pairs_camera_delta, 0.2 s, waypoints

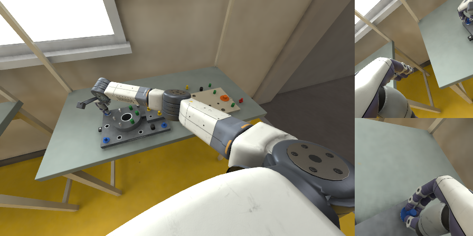R -402 -35 686, -1 64 77, -80 -47 38, 4, tips 15 38 124, 24 58 125, 6 56 124, -10 43 56, -22 41 51. L -504 125 179, 0 64 77, 47 68 -57, 96, tips 15 12 123, 21 -106 124, 4 -106 125, -13 -107 122, -28 -104 102. Base. Head -28 50. Camera 542, 0 -64 -77

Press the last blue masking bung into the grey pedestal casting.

R: position x=+0 y=+8 z=+11 rotation rx=-0.3 ry=+0.3 rz=-0.1 grip=-4 thumb thumb_x=+1 thumb_y=+13 thumb_z=-4 index index_x=-1 index_y=-4 index_z=-1 middle middle_x=+0 middle_y=-5 middle_z=-2 ring ring_x=+0 ring_y=+0 ring_z=+0 little little_x=+0 little_y=+0 little_z=+0 | L: position x=-1 y=+0 z=+1 rotation rx=-0.1 ry=+0.1 rz=+0.0 | base forward=+0 left=+0 turn_left=+0.0 | head pan=+0.1 tilt=+0.0
